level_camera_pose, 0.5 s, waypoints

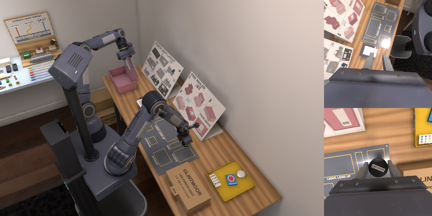R 174 1346 956, 25 96 11, 40 0 -92, 56. L -192 1091 1381, 34 85 -40, -77 1 -64, 26. Base. Camera 1485, 1 73 68, 100 -1 0
R543837489525596511540500408056 L452773595534585460423501436026 B500500500

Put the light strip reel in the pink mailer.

R543836489525596511540500408046 L452773595534585459423501436026 B512631642
